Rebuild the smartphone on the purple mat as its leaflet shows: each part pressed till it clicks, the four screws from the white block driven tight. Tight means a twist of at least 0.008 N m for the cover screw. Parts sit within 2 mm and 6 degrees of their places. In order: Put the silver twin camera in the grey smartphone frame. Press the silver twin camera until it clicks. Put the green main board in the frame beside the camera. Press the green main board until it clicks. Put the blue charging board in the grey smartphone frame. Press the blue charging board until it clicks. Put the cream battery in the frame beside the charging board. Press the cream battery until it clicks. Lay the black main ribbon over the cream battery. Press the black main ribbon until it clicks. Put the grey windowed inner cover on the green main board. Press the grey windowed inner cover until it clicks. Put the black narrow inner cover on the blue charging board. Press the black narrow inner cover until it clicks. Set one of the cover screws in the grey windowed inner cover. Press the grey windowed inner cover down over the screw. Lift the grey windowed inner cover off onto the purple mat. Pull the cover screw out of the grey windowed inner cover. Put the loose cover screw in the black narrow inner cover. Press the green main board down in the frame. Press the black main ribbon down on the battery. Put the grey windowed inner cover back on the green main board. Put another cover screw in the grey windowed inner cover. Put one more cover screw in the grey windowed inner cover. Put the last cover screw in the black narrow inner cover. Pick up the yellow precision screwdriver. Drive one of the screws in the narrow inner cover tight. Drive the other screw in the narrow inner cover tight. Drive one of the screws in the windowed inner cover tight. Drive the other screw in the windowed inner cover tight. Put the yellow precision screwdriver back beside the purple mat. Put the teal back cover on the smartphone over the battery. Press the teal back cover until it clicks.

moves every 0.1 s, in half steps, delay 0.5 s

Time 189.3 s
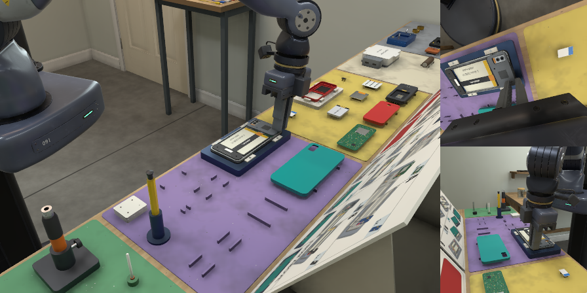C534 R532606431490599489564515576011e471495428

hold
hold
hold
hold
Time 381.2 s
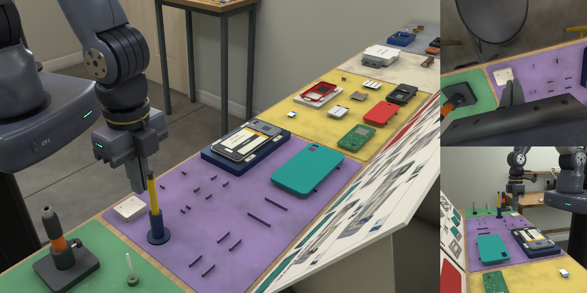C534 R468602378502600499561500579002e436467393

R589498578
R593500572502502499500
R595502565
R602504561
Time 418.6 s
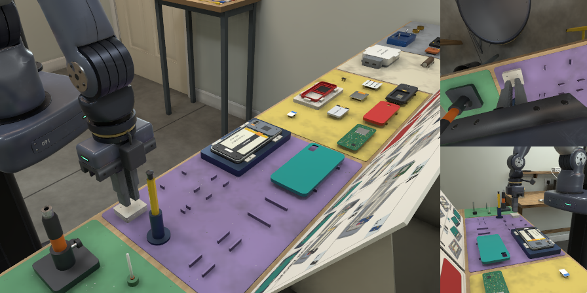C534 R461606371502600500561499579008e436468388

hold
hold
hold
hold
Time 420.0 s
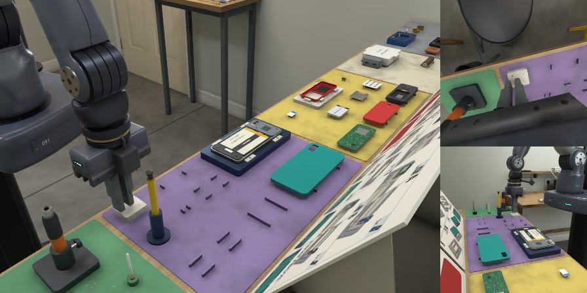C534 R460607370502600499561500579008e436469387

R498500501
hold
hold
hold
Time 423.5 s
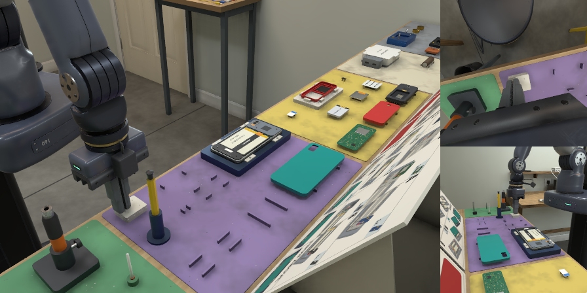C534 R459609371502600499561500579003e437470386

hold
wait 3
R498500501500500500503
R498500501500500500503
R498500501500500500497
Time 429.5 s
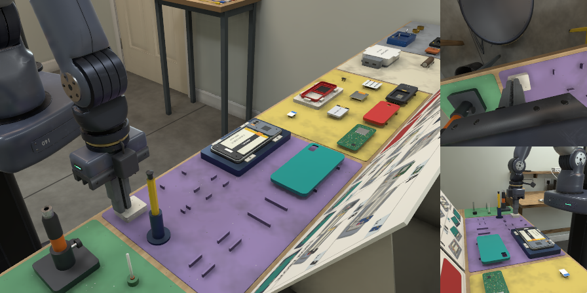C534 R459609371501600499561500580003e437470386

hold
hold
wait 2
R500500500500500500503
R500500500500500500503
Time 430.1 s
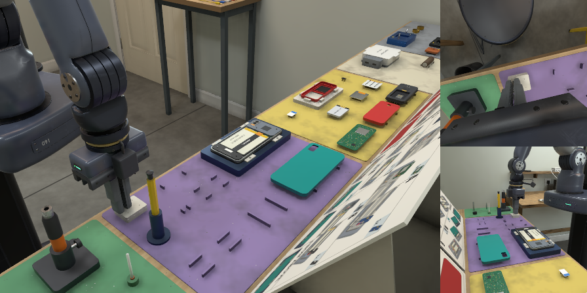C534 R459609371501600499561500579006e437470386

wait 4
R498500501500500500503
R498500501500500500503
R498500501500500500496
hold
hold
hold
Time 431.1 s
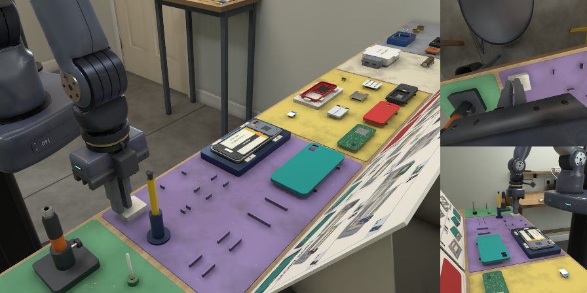C534 R459609371501600499561500580007e437470386

hold
hold
R500480500
R500464500
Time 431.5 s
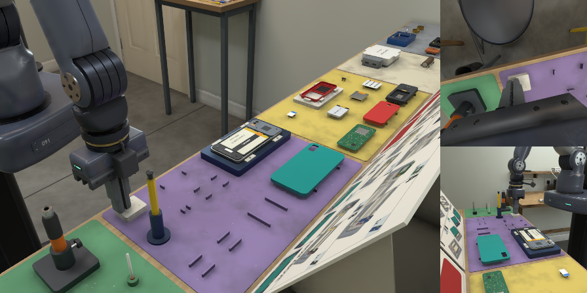C534 R459609371501600499561500580002e437470386

R498472501
hold
hold
hold
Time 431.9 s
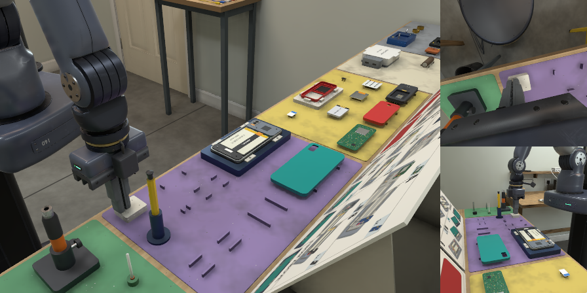C534 R459609371501600499561500580002e437470386

hold
hold
hold
hold
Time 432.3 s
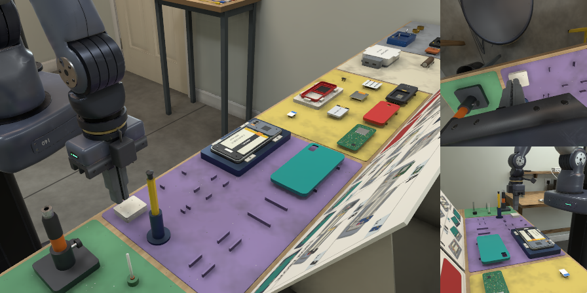C534 R458604371501600499561500580002e434467389

R511490507
R526482515
R547474529499502498500
R564470542
R578474552500502500500
R588480555
R590488556500502500500
R588498557502504499500
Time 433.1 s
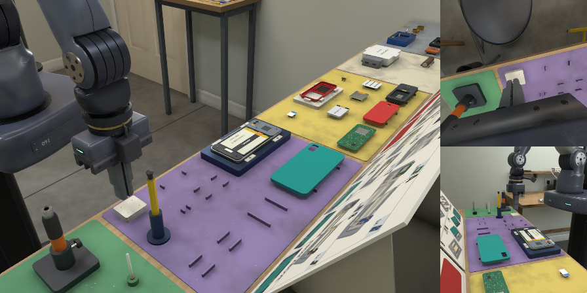C534 R461603373501600499561500580002e434466391

R589506559
R590514556502502499500
R580522551499502498500
R566528541499502498500
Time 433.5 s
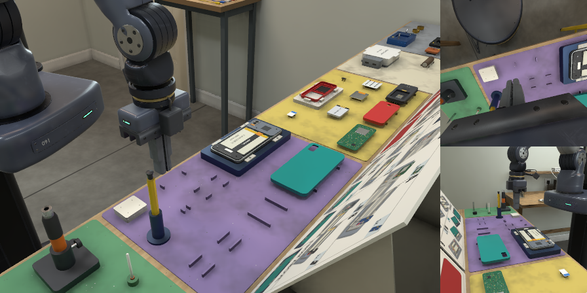C534 R478597383501600498562501579002e438465401

R545524527
R524518515
R509510508
R501502502
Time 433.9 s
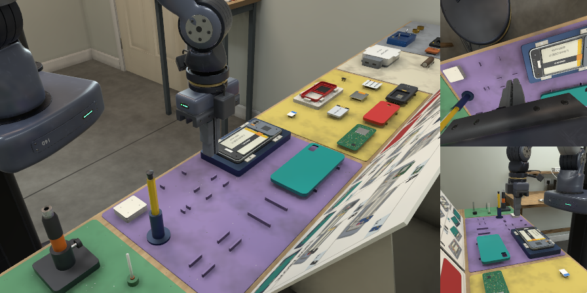C534 R498598396501600499564501577002e449471407

hold
hold
hold
hold
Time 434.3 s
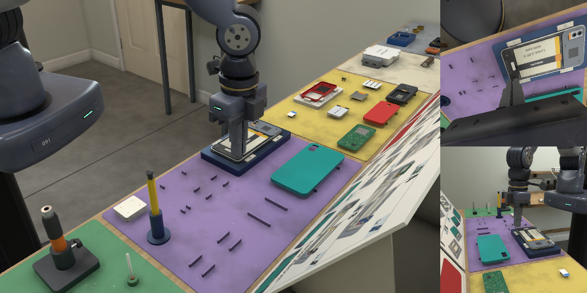C534 R509604403501600498564501577002e457478411

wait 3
R497498499
hold
R497498499500502500500
hold
hold
R496500501
hold
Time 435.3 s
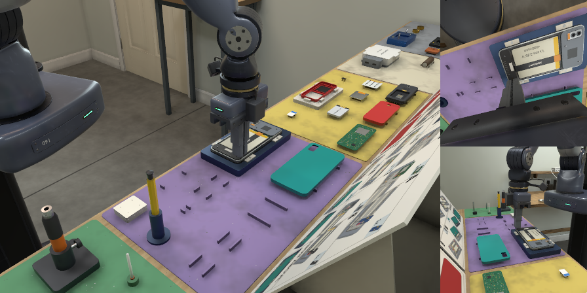C534 R509604404501600498564500577002e457478411

R494502502
R494504502
R494504502
R494502502
hold
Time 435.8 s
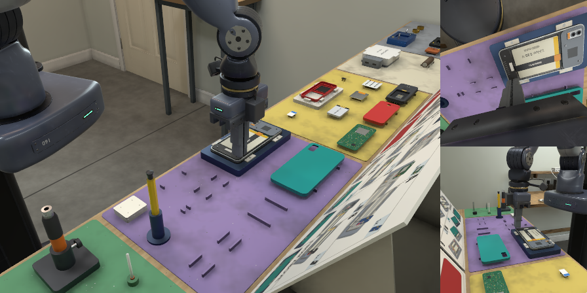C534 R509604404501600498565500576002e457478411

hold
hold
hold
hold
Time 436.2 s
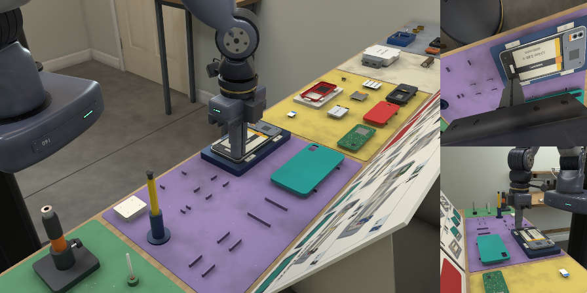C534 R508605404501600498565500576002e457478411

R499498498
hold
R500498500
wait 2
R497500499
hold
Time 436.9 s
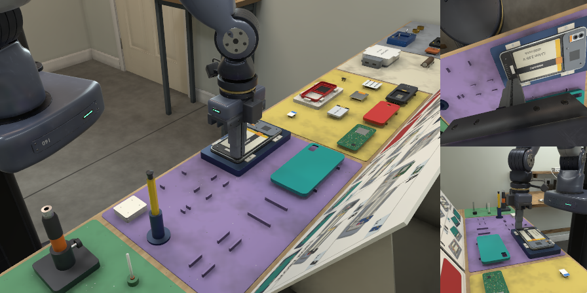C534 R508605404501600498565500576002e457478411

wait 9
R497500499
R497502499
hold
R498500501
hold
hold
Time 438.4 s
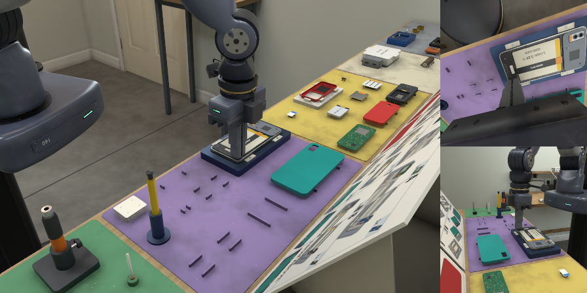C534 R508605404501600498565500576002e458478411

hold
hold
hold
hold
hold
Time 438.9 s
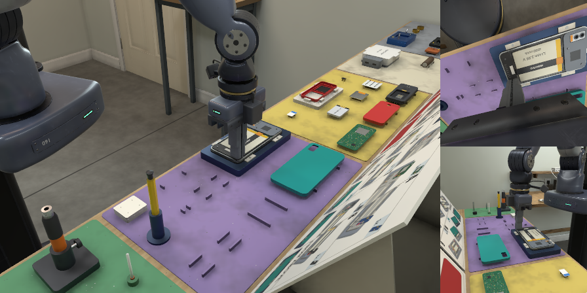C534 R508606404501600498565500576002e458478411

hold
hold
hold
R498500501
R498502501
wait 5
R499500498
hold
hold
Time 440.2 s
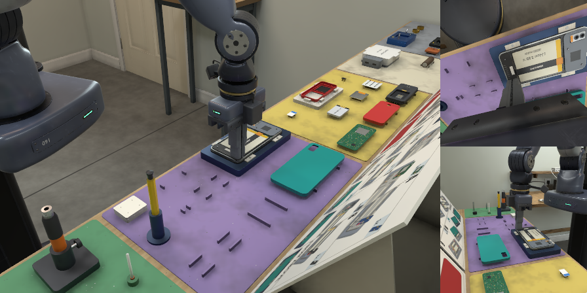C534 R508606404501600498565500576002e458479411

hold
hold
R497500499
hold
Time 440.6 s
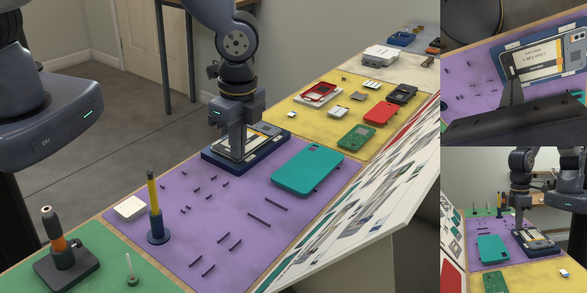C534 R508606404501600498565500576002e458479411

hold
hold
hold
hold
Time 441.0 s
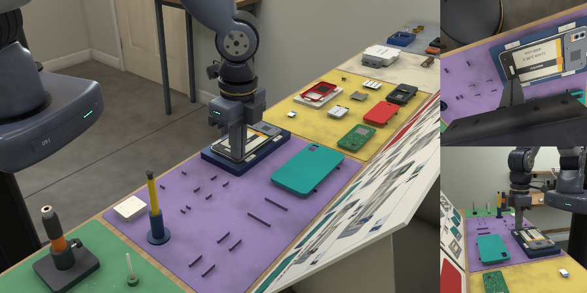C534 R508606404501600498565500576002e458479411

hold
R497498499
R497494499
R500492500
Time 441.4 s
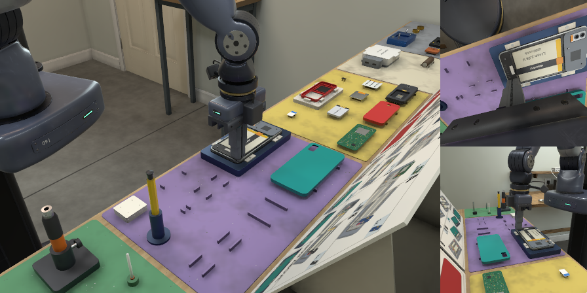C534 R508606404501600498565500576002e458479411

R500494500
R499496498
R501496496
R504494494
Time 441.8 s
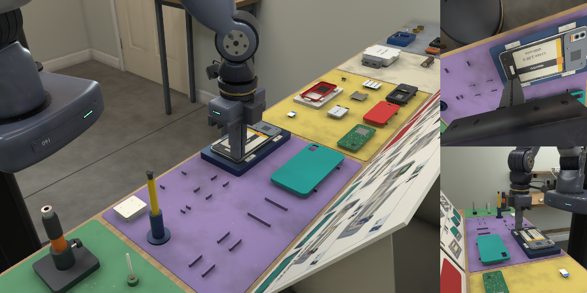C534 R508606404501600498565500576002e458479411

R504494494
R503496495
R503496495
hold
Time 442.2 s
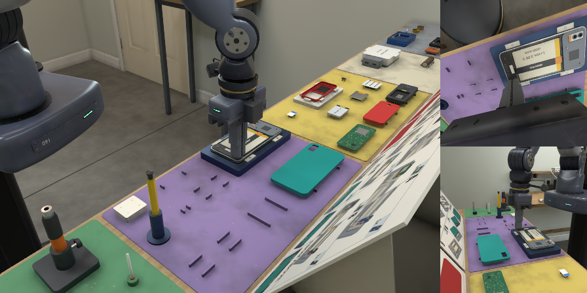C534 R508605404501600498565500576002e457478411

hold
hold
hold
hold
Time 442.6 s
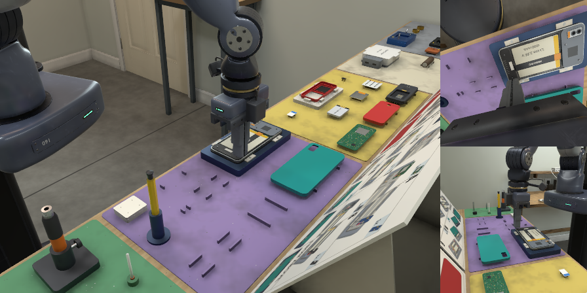C534 R510604403501600498565500576002e457478410

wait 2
R498494501
R498488501
R497482497
R494474494502500499540
R486454484502500499540
R475436470500500500540
R462428454
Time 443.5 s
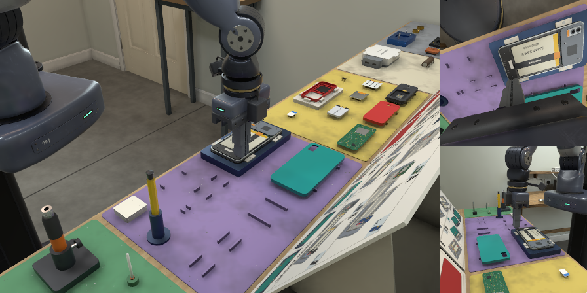C534 R510603403501600498565500576002e457478410

R451428440
R446434432501500502500
R442442427
R436452422
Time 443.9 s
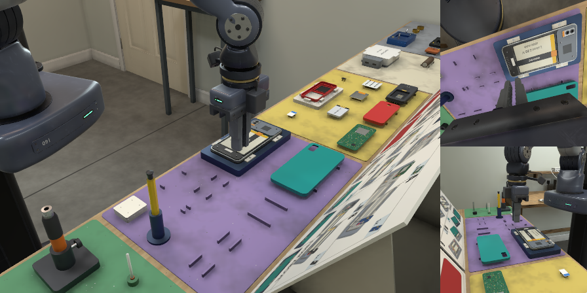C534 R509597401502600499565500576014e453474410

R436460420
R435470418501500502500
R435484418
R443504428
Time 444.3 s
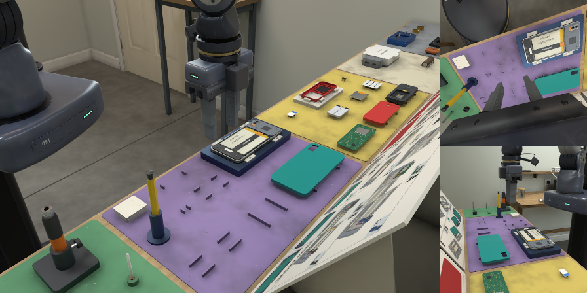C534 R499582389501600499565500576045e439465406

R453520442
R471524463
R485520482
R494512494
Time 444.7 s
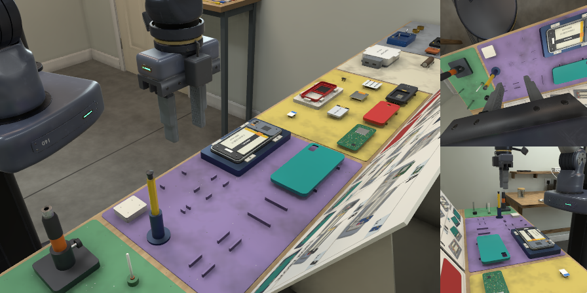C534 R486573371501600500565499576045e428460401

hold
hold
hold
hold
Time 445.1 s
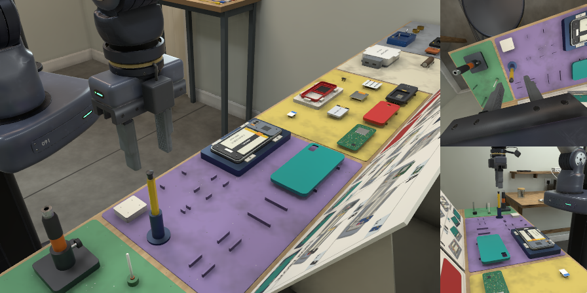C534 R476576359501600500565499576045e425460396

hold
hold
R501500502
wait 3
R500504500
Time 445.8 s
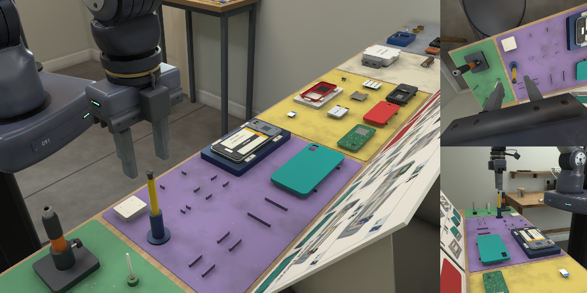C534 R475577358500600500565500576045e426461395

R500512500
R500524500
R502534499501500502479
R502542499
R500548500
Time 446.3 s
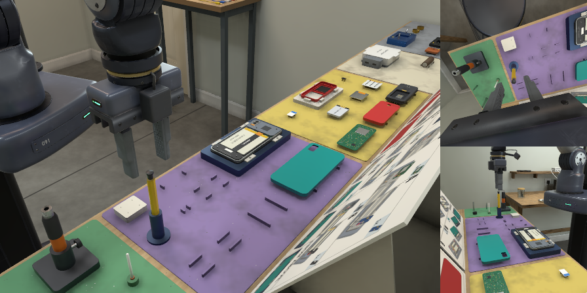C534 R476577358500600500565500576045e426461395

R498548501
R498544501
R498534501
R498520501
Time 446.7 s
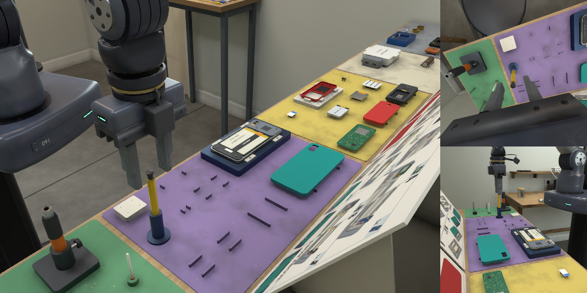C534 R476584358499600500565500576039e429463393

hold
R500502500
R500500500499500498476
hold
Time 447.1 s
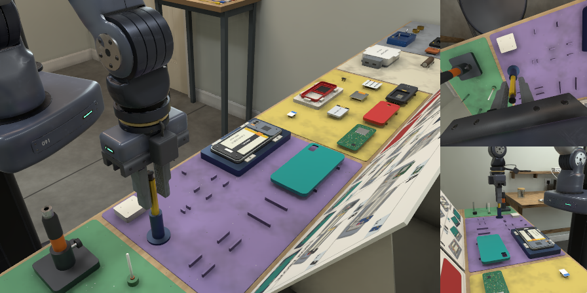C534 R476594358499600500565500576024e435468388

hold
hold
hold
R498498501
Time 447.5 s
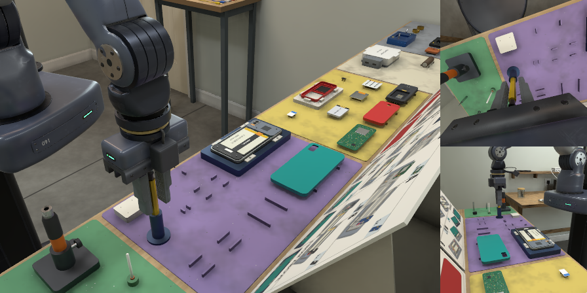C534 R476596358500600500565500576024e436469387

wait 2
R498494501
R498486501
R498476501
R500468500
R500462500
